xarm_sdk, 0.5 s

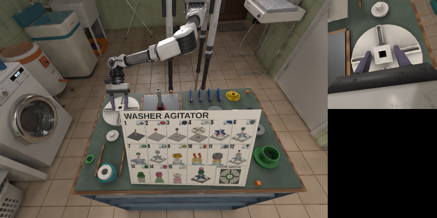R 722 -437 38, 71 1 -71, 1 -100 0, 59. Base. Camera 1216 -167 627, -62 -5 -78, 0 100 -7
arm.set_servo_cartesian([721.8, -437.3, 38.2, 180.0, -44.9, 0.5])
arm.set_gripper_position(456)
base.move(0.0, 0.0, 0.0)

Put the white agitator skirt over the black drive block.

arm.set_servo_cartesian([721.8, -437.3, 40.3, 180.0, -44.9, 0.5])
arm.set_gripper_position(253)
